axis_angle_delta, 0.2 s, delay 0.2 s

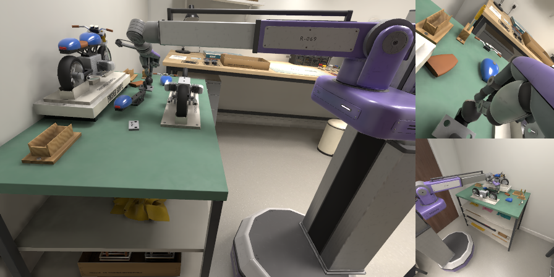R 785 -378 955, -4 -15 -99, -15 -98 15, 0, tips 16 46 121, 23 53 121, 5 50 122, -8 29 64, -17 31 57. Base. Camera 603 656 1201, -11 -87 -48, -99 7 11

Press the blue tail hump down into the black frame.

position: 0.5 3.8 2.1; rotation: -0.01 0.06 1.00 16.3; gripper: 1.3; thumb: -0.1 -1.7 0.1; index: 0.1 1.5 0.2; middle: 0.1 1.7 0.1; ring: -0.1 0.0 0.5; little: 0.0 0.0 0.8
base: 0.0 0.0 0.0
